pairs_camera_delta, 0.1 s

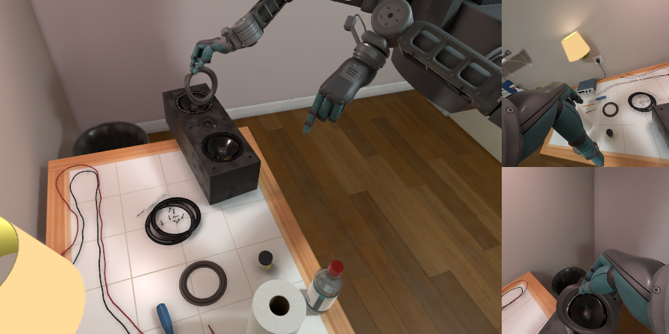R -185 -325 1169, -50 81 30, -67 -58 46, 0, tips 16 46 125, 16 59 126, 6 45 63, -10 43 56. L 155 -106 753, -17 65 74, 67 -47 57, 72, tips 15 12 123, 15 -106 124, 6 -44 75, -10 -40 66. Base. Camera 937, 8 -67 -73

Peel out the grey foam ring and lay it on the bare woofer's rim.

R: position x=+8 y=+12 z=+0 thumb thumb_x=+1 thumb_y=+18 thumb_z=-7 index index_x=+3 index_y=-19 index_z=-7 middle middle_x=+0 middle_y=+0 middle_z=+0 ring ring_x=+0 ring_y=+0 ring_z=+0 | L: grip=-1 thumb thumb_x=+0 thumb_y=+0 thumb_z=+0 index index_x=+0 index_y=+0 index_z=+0 middle middle_x=+0 middle_y=+1 middle_z=+0 ring ring_x=+0 ring_y=-1 ring_z=+0
